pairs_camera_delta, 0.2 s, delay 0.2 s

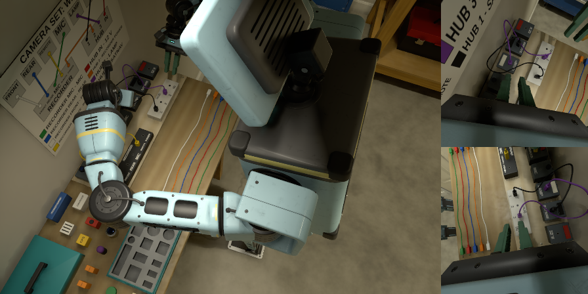R -170 -264 1189, -21 79 58, -93 -34 12, 17. L -310 -159 1125, 3 -10 99, 99 16 -2, 17. Base. Camera 1113, 3 -42 -91

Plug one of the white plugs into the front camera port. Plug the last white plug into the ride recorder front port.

R: position x=+24 y=-3 z=-19 rotation rx=+14.1 ry=+5.1 rz=-2.3 | L: position x=+31 y=+62 z=-41 rotation rx=-14.6 ry=-1.9 rz=+2.9 | base forward=+0 left=+0 turn_left=+0.0
